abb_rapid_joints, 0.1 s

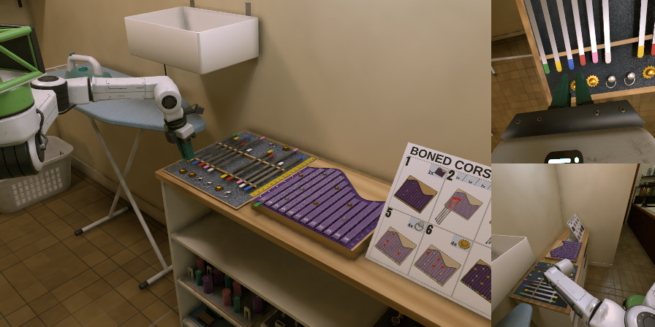R joints -37 89 96 88 -82 -72 148, 881 -99 62, 22 -9 -97, -36 -93 0, 15. Torso joints 327. Base. Camera -269 -798 752, 81 34 -48, 38 -93 -3
MoveAbsJ [-36.8,89.4,95.7,88.4,-82.5,-72.4,148.3], vmax, fine, tool0;
g_MoveTo 14.8;
Set_torso [327.3];
Set_base [0.0,0.0,0.0];

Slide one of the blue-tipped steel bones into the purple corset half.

MoveAbsJ [-36.4,89.1,95.9,87.6,-82.2,-72.2,148.6], vmax, fine, tool0;
